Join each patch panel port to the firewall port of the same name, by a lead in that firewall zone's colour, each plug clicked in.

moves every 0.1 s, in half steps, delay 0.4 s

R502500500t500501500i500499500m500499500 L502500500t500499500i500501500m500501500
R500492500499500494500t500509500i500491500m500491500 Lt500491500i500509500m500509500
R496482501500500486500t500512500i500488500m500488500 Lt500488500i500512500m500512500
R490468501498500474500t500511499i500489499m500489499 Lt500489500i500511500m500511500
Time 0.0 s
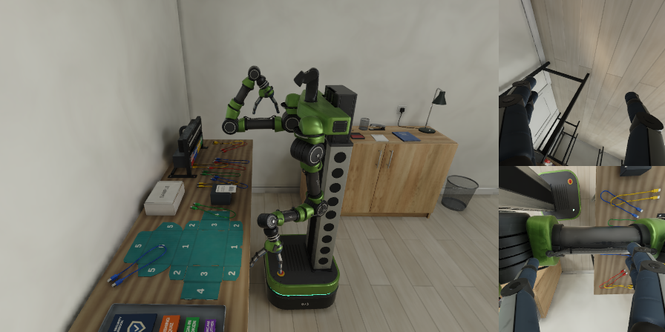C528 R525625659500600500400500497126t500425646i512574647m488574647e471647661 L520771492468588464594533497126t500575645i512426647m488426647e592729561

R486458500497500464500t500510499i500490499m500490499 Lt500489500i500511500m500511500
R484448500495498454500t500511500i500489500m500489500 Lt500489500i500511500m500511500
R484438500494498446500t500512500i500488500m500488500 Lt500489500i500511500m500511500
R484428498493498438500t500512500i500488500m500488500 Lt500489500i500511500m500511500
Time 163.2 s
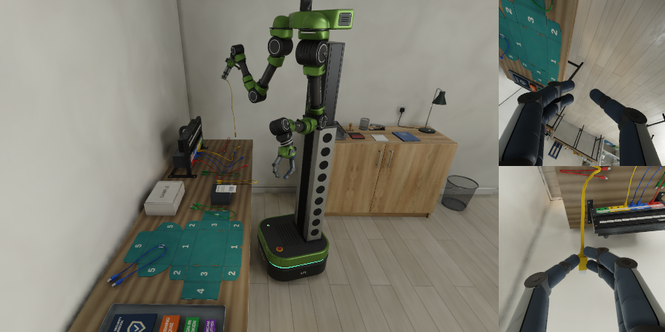C528 R452597793450587502498500400006t500489645i512511647m488513647e515619742 L540669541476588458593533517022t500520646i512481647m488481647e594627623

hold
R504496498500496502500
R506496500498494502500
R508494501498492500500
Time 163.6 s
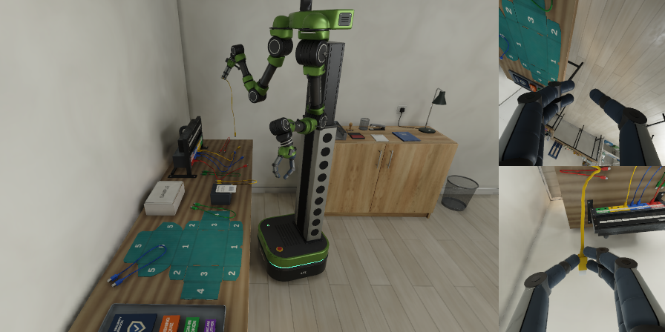C528 R452597793450587502498500400006t500489645i512511647m488513647e515619742 L540669541476588458593533517022t500520646i512481647m488481647e594627623

R510494501496488500500
R512494501496484500500
R516494501494480502500
R518492501494478502500
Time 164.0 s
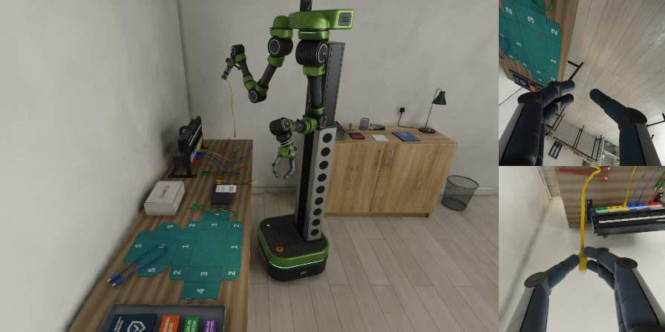C528 R452596793450586500499500400006t500489645i512511647m488513647e515619742 L540669541476588458593533517022t500520646i512481647m488481647e594627623

R520490501492474503500
R522488504492470503500
R524488504492466505500
R524488504492462505500
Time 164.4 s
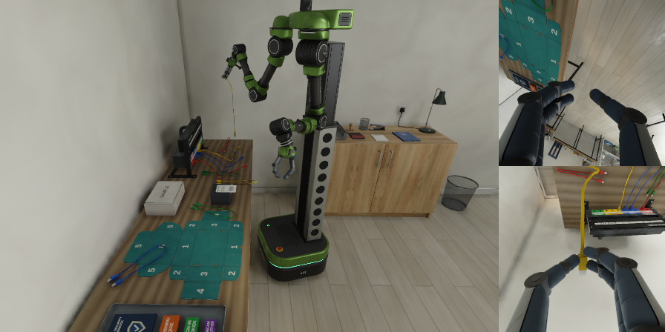C528 R454596793450586494508497400006t500489645i512511647m488513647e516619744 L540669541476588458593533517022t500520646i512481647m488481647e594627623

R526486504491458507500
R528486504491456509500
R530486504491456511500
R530486504493456514500
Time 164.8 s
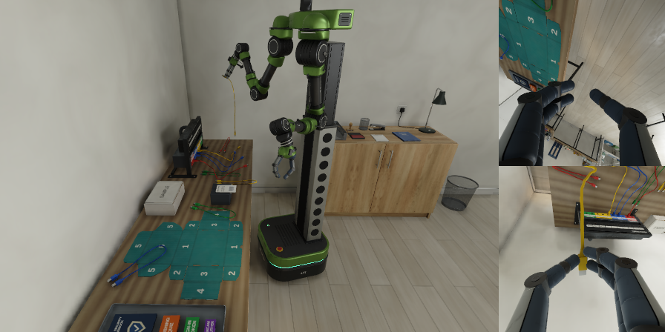C528 R457594794451585481525493403006t500489645i512511647m488513647e517617749 L540669541476588458593533517022t500520646i512481647m488481647e594627623

R528486504495458514500
R526488504495460516500
R524488502495462516500
R522488502497466516500
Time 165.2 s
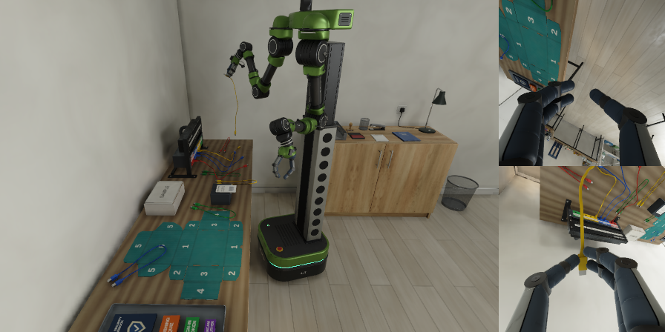C528 R460593794453581466547490412006t500489645i512511647m488513647e521616755 L540669541476588458593533517022t500520646i512481647m488481647e594627623

R522488502497470514500
R520490501499474514500
R516492501499478512500
R514494501499482510500
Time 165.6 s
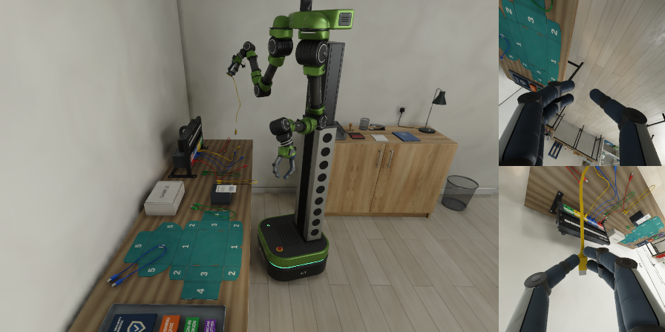C528 R464591795455576453566493425006t500489645i512511647m488513647e524614759 L540669541476588458593533517022t500520646i512481647m488481647e594627623

R512494501499484508500
R510496499499488508500
R508496499500492506500
hold
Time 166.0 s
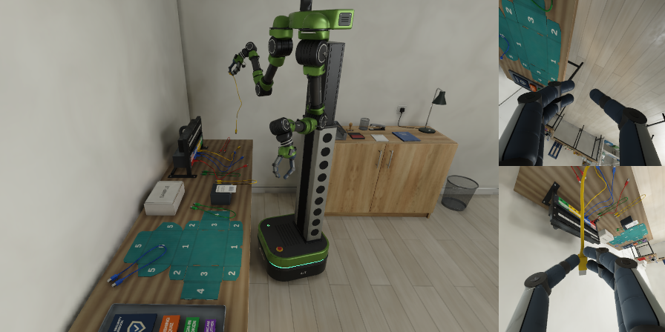C528 R467590795457573446576497436006t500489645i512511647m488513647e526613761 L540669541476588458593533517022t500520646i512481647m488481647e594627623

hold
hold
hold
R502500498 L502502498
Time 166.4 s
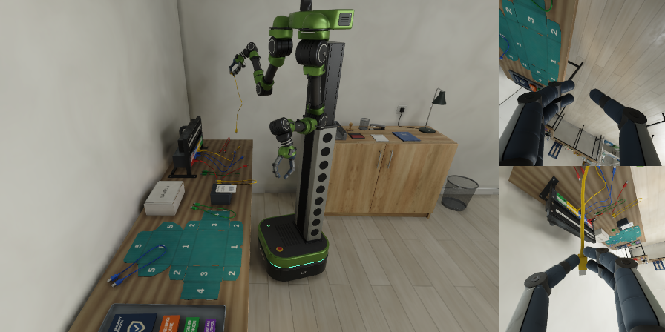C528 R468589795458571443580500441006t500489645i512511647m488513647e527613762 L540669541476588458593533517022t500520646i512481647m488481647e594627623

R502510498e500512502 L502514498e500514500
R502528498e500530502 L502530498e500532500
R502548498e500548500 L502550498e500548500
R502560498e500558498 L502562498e502556500
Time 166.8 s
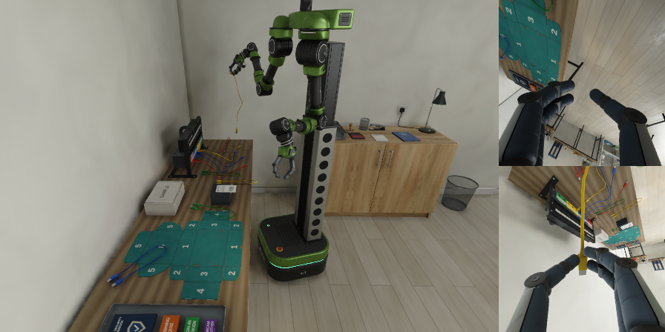C528 R468589795458571443581500441006t500489645i512511647m488513647e527613763 L540669541476588458593533517022t500520646i512481647m488481647e594627623

R502564498e502560496 L502566498e502558500
R502558496e500558500 L502562498e502558500
R502544496e498550506 L502546498e500554498
hold
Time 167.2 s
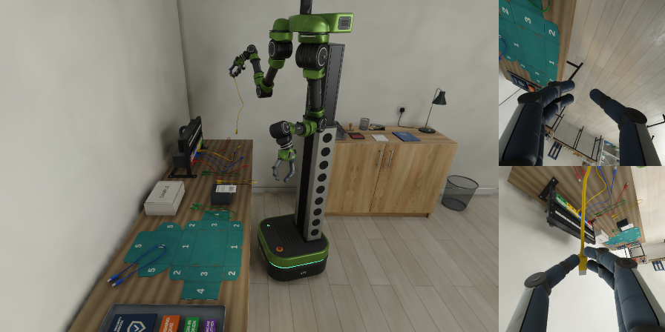C528 R468594796458571443581500441006t500489645i512511647m488513647e527616762 L540674541476588458593533517022t500520646i512481647m488481647e594631623

hold
hold
hold
hold
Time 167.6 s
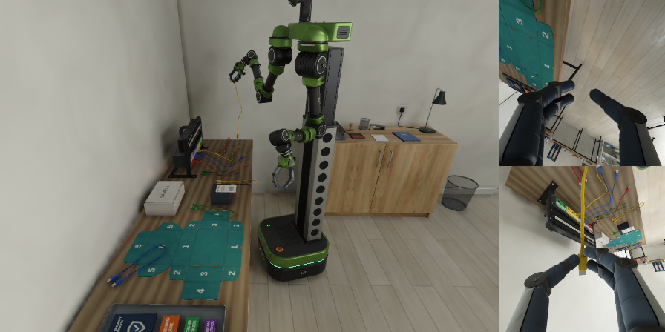C528 R468603795458571443581500441006t500489645i512511647m488513647e528626762 L540684541476588458593533517022t500520646i512481647m488481647e594640623

hold
hold
hold
hold
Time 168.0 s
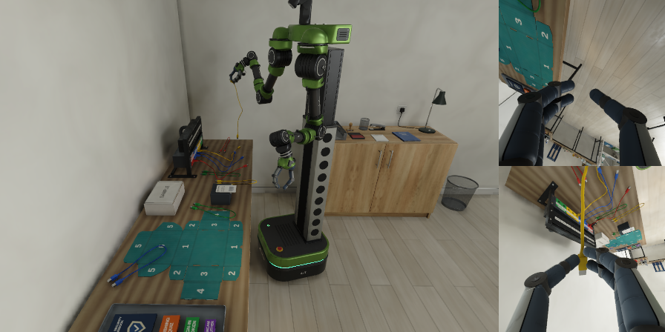C528 R468604795458571443581500441006t500489645i512511647m488513647e527628763 L540684541476588458593533517022t500520646i512481647m488481647e594643623

hold
hold
hold
hold
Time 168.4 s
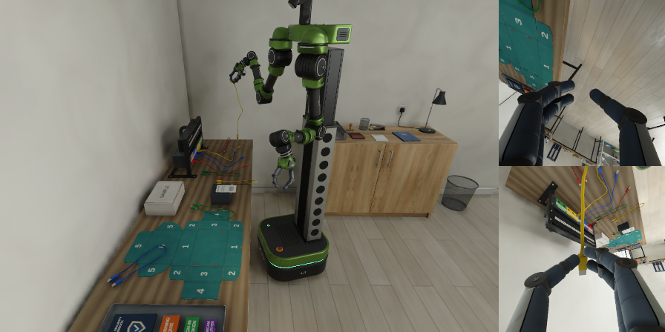C528 R468604795458571443581500441006t500489645i512511647m488513647e527628763 L540684541476588458593533517022t500520646i512481647m488481647e594643623

hold
R497510488500500498500t500514494i500489496m500487495
R488526475500502496500t500513495i500490496m500488496
R475546458500504494500t500512495i500491496m500489496
R466562443501504492500t500511495m500489496
R457576431503506490500m500489496
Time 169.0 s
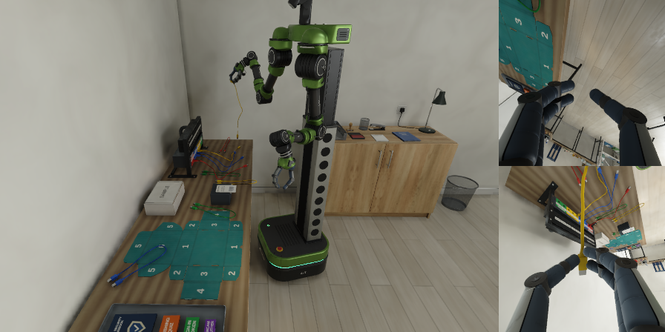C528 R468604795458571443581500441006t500489645i512511647m488513647e527628763 L540684541476588458593533517022t500520646i512481647m488481647e594643623

R451588422505506488500t500510496i500492497m500490496
R448594418507506486500
R448596416509504485500
R448596416513504483500
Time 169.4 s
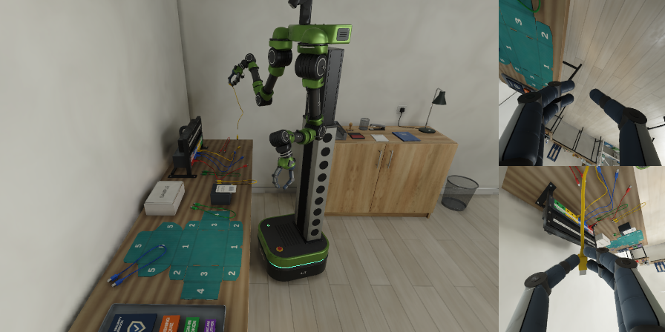C528 R465610791459572444580498440006t500489645i512511647m488513648e527631757 L540684541476588458593533517022t500520646i512481647m488481647e594643623

R448596416515502483500
R446596418519500483500
R446596418521498483500
R446598418525496484500
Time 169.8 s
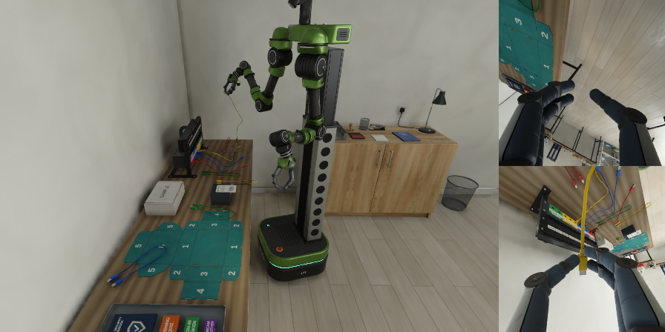C528 R456625778463576447578494437007t500489645i512511647m488514648e526638743 L540684541476588458593533517022t500520646i512481647m488481647e594643623

R446598418527496486500
R448598418527494486500
R448598420527496486500
R449602422523502484500
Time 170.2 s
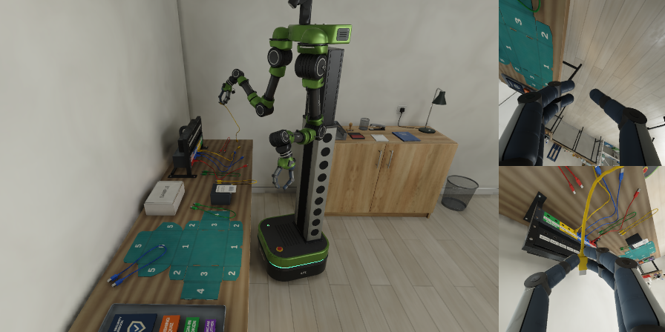C528 R447641766471584455577492436007t500489645i512511647m488514648e527642731 L540684541476588458593533517022t500520646i512481647m488481647e594643623

R453604428517510481500
R460604437508522478500 L502500500
R468602448502532476500
R475594458498542478500
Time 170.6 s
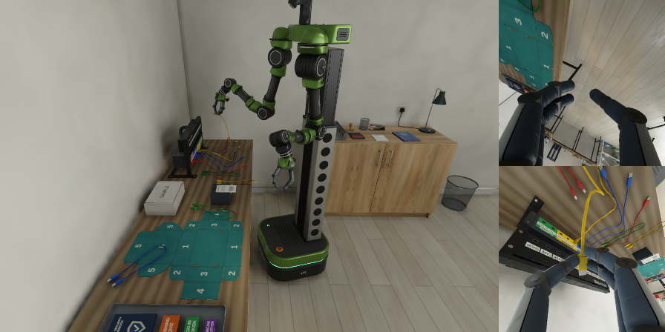C528 R439657753480592467578495438007t500489645i512511647m488514648e529644721 L540684540476588458593533517022t500520646i512481647m488481647e594643623

R479588464497546480500
R482584469499548482500
R484584469503548484500
R484586471507550486500
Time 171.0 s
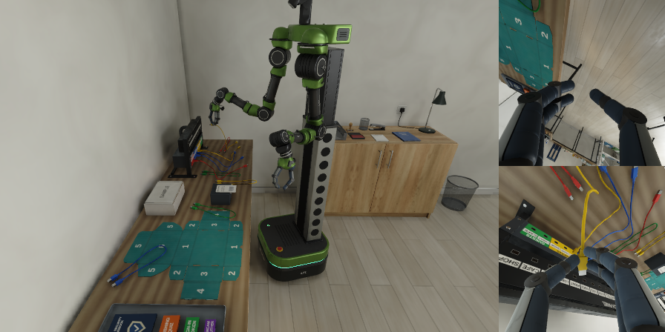C528 R431674743488596474571490430007t500489645i512511647m488514648e528644717 L540684540476588458593533517022t500520646i512481647m488481647e594643623

R482586471511550489500
R478588472515548493500
R476588476518546495500
R475582482520540499500
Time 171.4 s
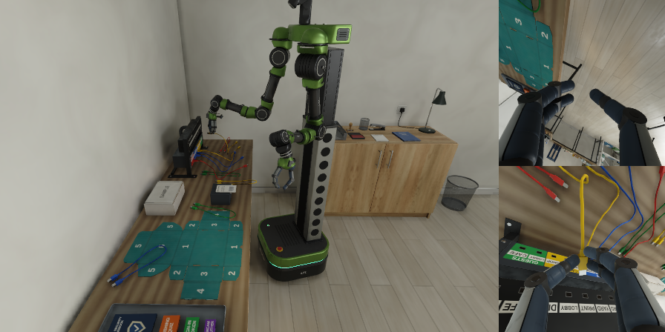C528 R428688737493597476550483415007t500489645i512511647m488514648e524643716 L540684541476588458593533517022t500520646i512481647m488481647e594643623

R477574486522534502500
R478560492520526503500
R482548495516520505500
R488530497510512503500
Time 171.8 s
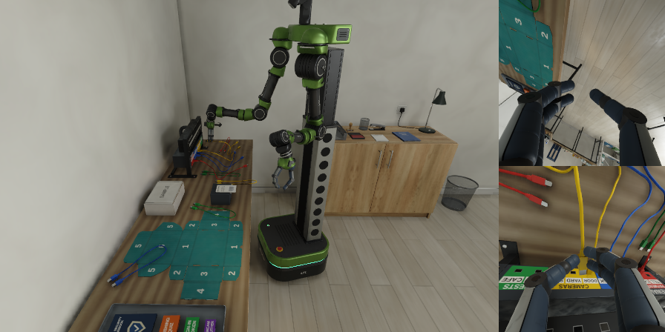C528 R425703733493599485524487404007t500489645i512511647m488514648e518642714 L540684540476588458593533517022t500520646i512481647m488481647e594643623

hold
hold
hold
hold
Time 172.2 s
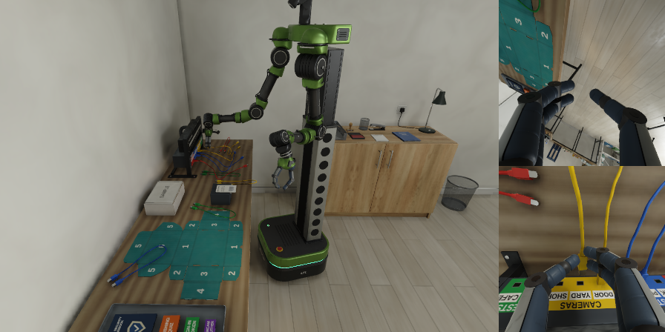C528 R421714732490599497508498400007t500489645i512511647m488514648e512639712 L540684540476588458593533517022t500520646i512481647m488481647e594642623

R502498500
hold
hold
hold
hold
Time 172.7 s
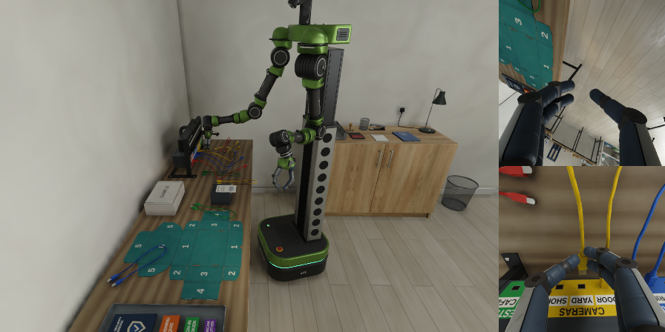C528 R420716732490599499505500400007t500489645i512511647m488514648e510638711 L540684540476588458593533517022t500520646i512481647m488481647e594642623

R502498502
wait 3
R494500502494500502500
R488500505488498501500
R481500507482496501500
R479500507480494501500
R479500507480494499500
R481500507482494501500
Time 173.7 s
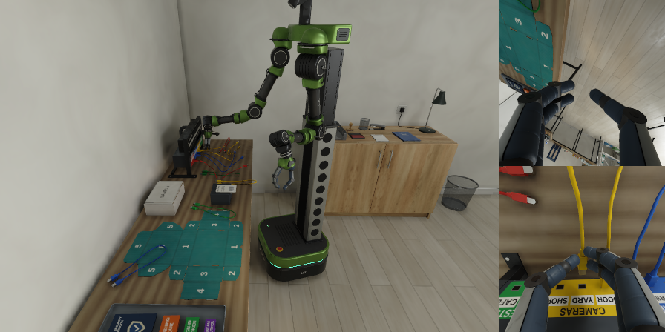C528 R420716732490599499505499400007t500489645i512511647m488514648e510638712 L540684540476588458593533517022t500520646i512481647m488481647e594642623

R486498505486496501500
hold
hold
R502498500
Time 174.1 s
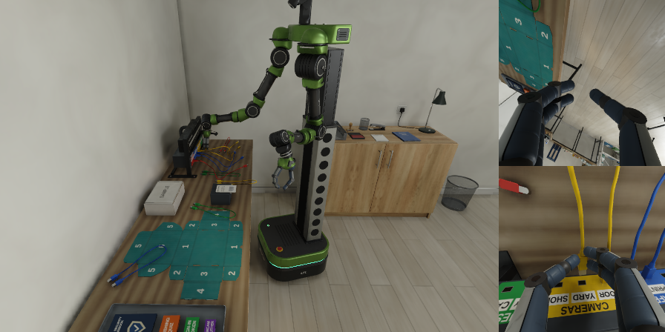C528 R416716733490599488508489401007t500489645i512511647m488514648e506637714 L540684540476588458593533517022t500520646i512481647m488481647e594642623

hold
hold
hold
R496498500498500500500
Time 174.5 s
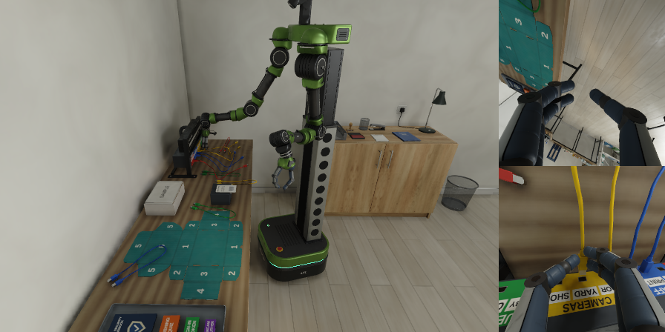C528 R414716733490598482510483402007t500489645i512511647m488514648e504635715 L540684541476588458593533517022t500520646i512481647m488481647e594642623

R490496499498500498500
R486496501
R488498501
R490498499
R490498499
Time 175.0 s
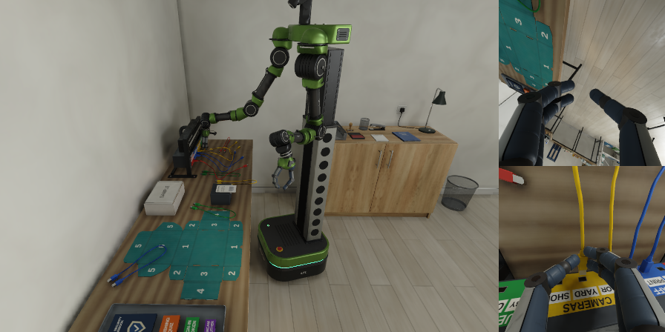C528 R414716733490598482510483402007t500489645i512511647m488514648e504635715 L540684541476588458593533517022t500520646i512481647m488481647e594642623

R492498499
R490498499500500502500
R490498499
R488496499
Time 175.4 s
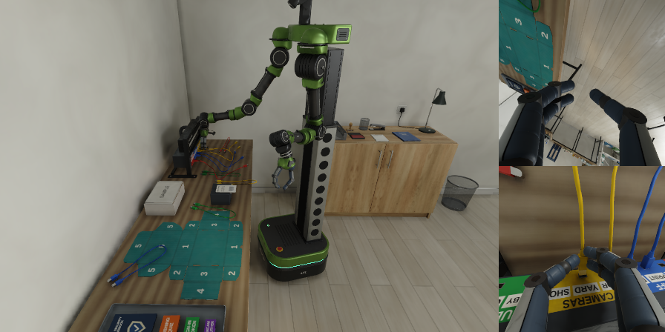C528 R412716733491598481510482402007t500489645i512511647m488514648e501633716 L540684540476588458593533517022t500520646i512481647m488481647e594642623

R488496501
R488496501
R490498499500500502500
hold
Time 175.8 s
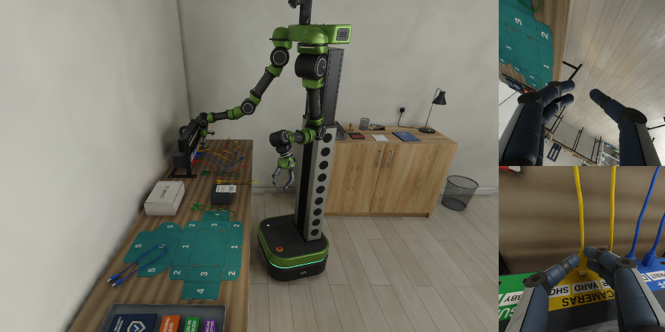C528 R411716733491598481510482402006t500489645i512511647m488514648e499632716 L540684540476588458593533517022t500520646i512481647m488481647e594642623

R492496499
hold
hold
R490498499500500506500
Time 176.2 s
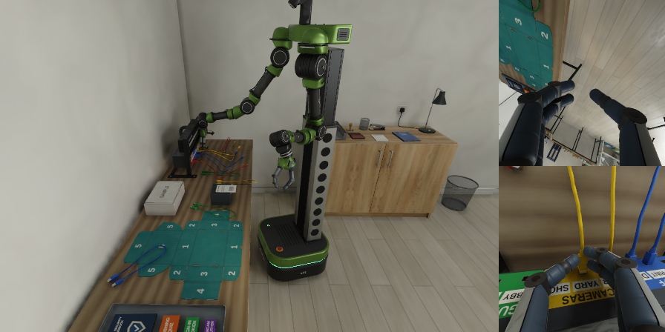C528 R410716733491598481510482402006t500489645i512511647m488514648e497631716 L540684540476588458593533517022t500520646i512481647m488481647e594643623

R488498501499500510500t500512495i500490496m500488495
R484498501t500513494m500487495
R480496501
R478496500
R474496500
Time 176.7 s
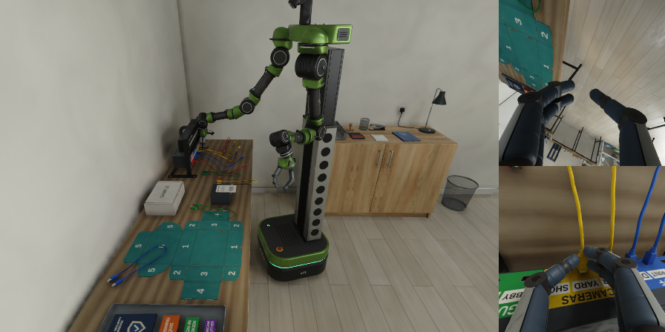C528 R410716733491598481510482402006t500489645i512511647m488514648e497631716 L540684540476588458593533517022t500520646i512481647m488481647e594643623

R472496500
R476498498
hold
hold
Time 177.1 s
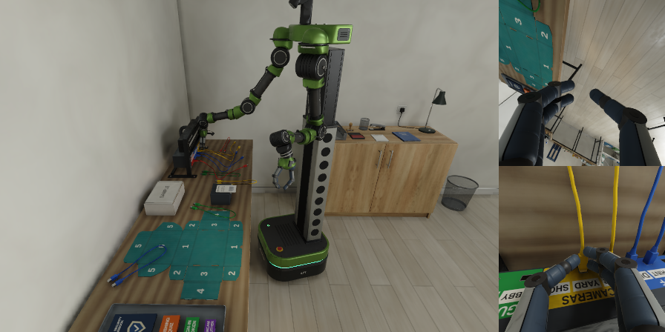C528 R409717733488597481510482402006t500489645i512511647m488514648e498631716 L540684540476588458593533517022t500520646i512481647m488481647e594643623

R478500498
hold
hold
R490500499
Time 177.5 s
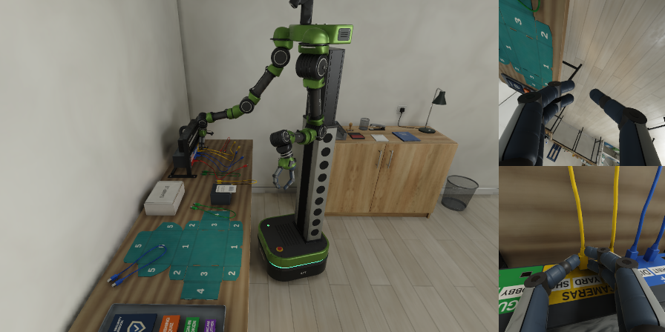C528 R408716734488597481510482402006t500489645i512512647m488514648e496630717 L540684540476588459593533517022t500520646i512481647m488481647e594643623

R500500498
R502500498t500507497i500492497m500491496
Rt500498500i500501499m500499498
Rt500492501i500507500m500505499
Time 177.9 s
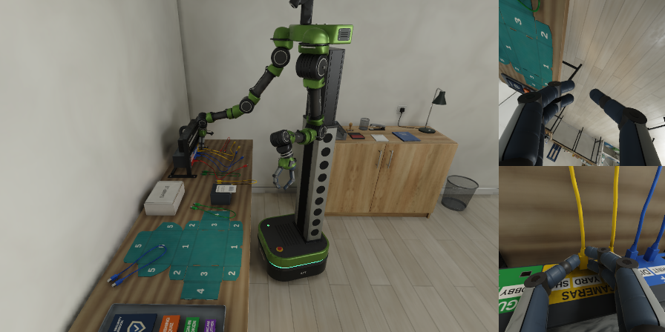C528 R408716733488597481510482402006t500490645i512512647m488514648e496630717 L540684540476588459593533517022t500520646i512481647m488481647e594643623

Rt500491501i500507500m500505499
Rt500492501i500507500m500505500
Rt500497500i500503500m500503500
Ri500501500
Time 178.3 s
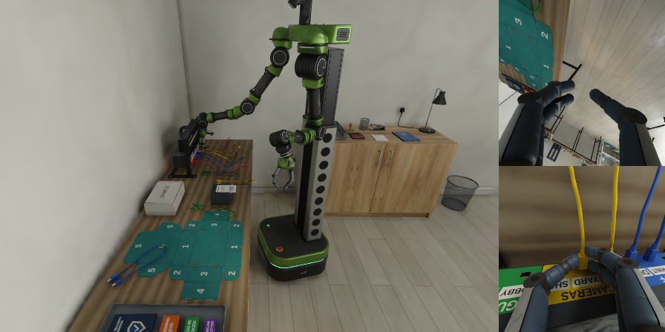C528 R408716733487597481510482402009t500487645i512513646m488515647e498632716 L540684540476588458593533517022t500520646i512481647m488481647e594643623

hold
hold
Rm500499500
hold
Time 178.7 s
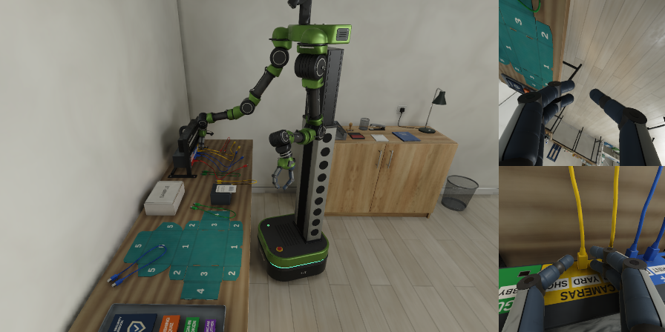C528 R407716733487597481511482402023t500479646i512520646m488520647e498632716 L540684540476588458593533517022t500520646i512481647m488481647e594643623

hold
R512478505500502500500
R524458508500508502500
R539444513496522504500
R553442516491536507500
R565454521487550509500
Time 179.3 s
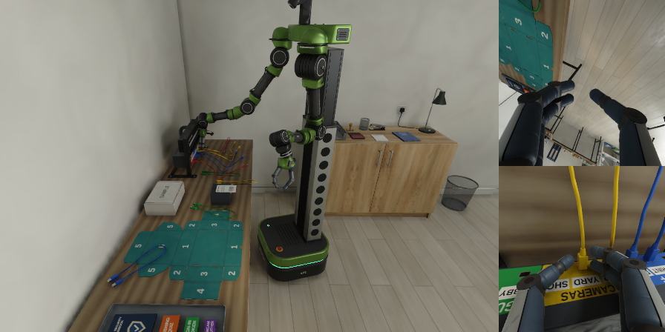C528 R408716733487597481510482402023t500480646i512520646m488519646e498632716 L540684540476588458593533517022t500520646i512481647m488481647e594642623

R574468527485560511500
R578482534485566511500
R579490538485570511500
R579494540487570511500
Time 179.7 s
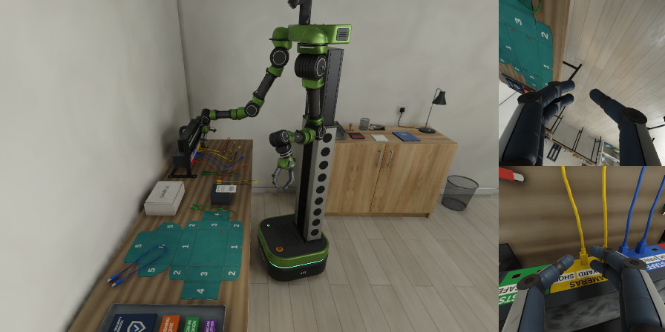C528 R413708735482596480499480402023t500480645i512520646m488519646e506636716 L540684541476588458593533517022t500520646i512481647m488481647e595642623

R581496540489570509500
R581496540489570509500
R581498542491570509500
R581498540491570507500
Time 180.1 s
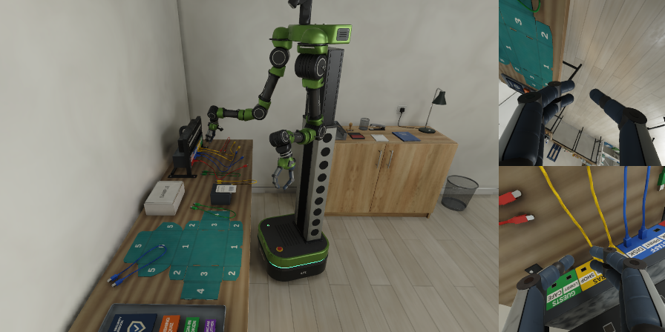C528 R425705741469593482466471411023t500480645i512520646m488519646e519642716 L540684541476588458593533517022t500520646i512481647m488481647e594642623

R581498542493570508500
R581496542494572506500
R581498540494572506500
R581498540494572504500
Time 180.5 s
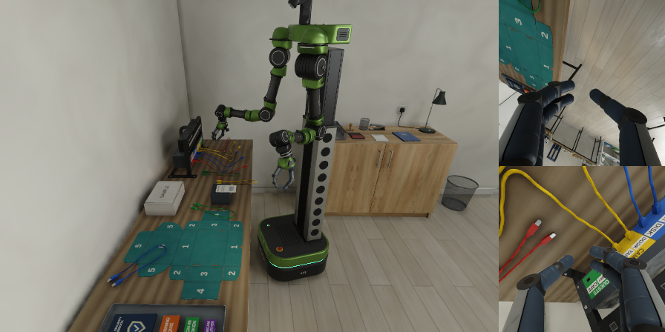C528 R437705747458590491437464432023t500480645i512520646m488519646e531645715 L540684540476588458593533517022t500520646i512481647m488481647e594643623

R579498540496570504500
R575496540498566502500
R570496535498560500500
R560496530498552500500
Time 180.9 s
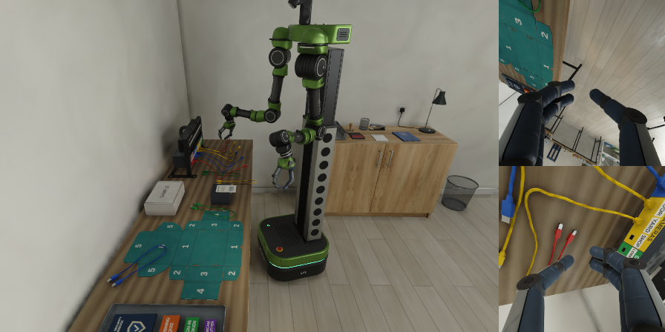C528 R450704754454589505417459463023t500480645i512520646m488519646e540646713 L540684540476588458593533517022t500520646i512481647m488481647e594643623

R550498526498544500500
R533498516500528500500
hold
R508500503
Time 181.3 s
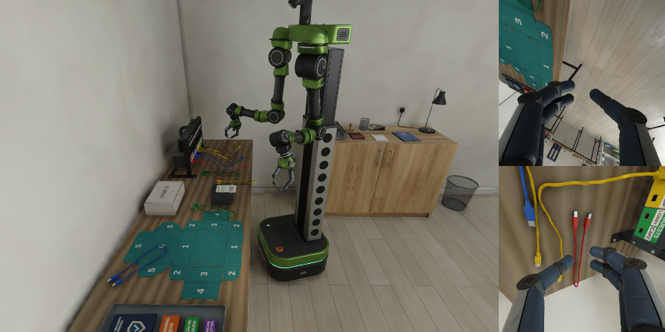C528 R462704761457588520410457495023t500480645i512520646m488519646e546647711 L540684540476588458593533517022t500520646i512481647m488481647e594643623

R504500502500502500500
hold
hold
R502494500 L502494500
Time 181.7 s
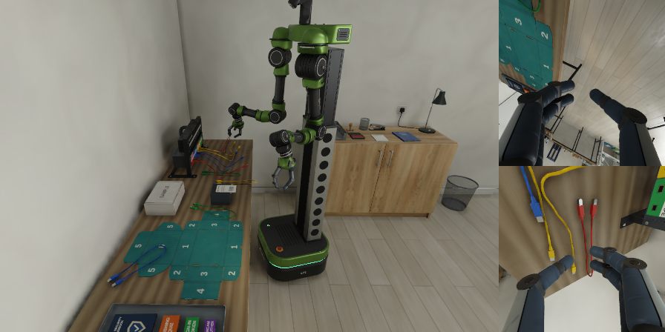C528 R467704763461588526410458509023t500480645i512520646m488519646e548647710 L540684540476588458593533517022t500520646i512481647m488481647e594643623

R502482498e500482500 L502482500e500482500
R502466498e500466500 L502466500e500466500
R502454498e500452500 L502456498e500452500
R502458500e500456500 L502460500e500456500
R502472500 L502474500
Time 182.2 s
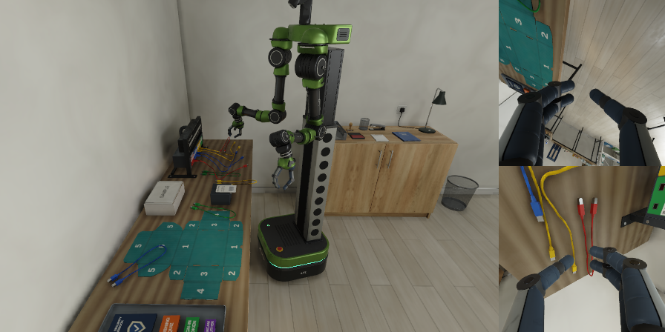C528 R467704764461588526410458510023t500480645i512520646m488519646e548647710 L540684541476588458593533517022t500520646i512481647m488481647e594643623

hold
hold
hold
hold
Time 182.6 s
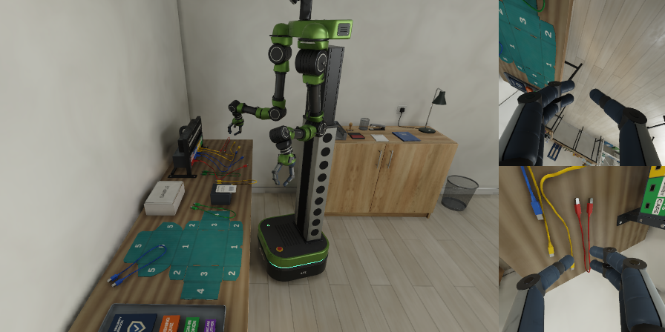C528 R467698763461588526410458510023t500480645i512520646m488519646e548641710 L540678540476588458593533517022t500520646i512481647m488481647e594637623

B500499500
B498492500
B494479499
L502496504 B489464499
B486452499
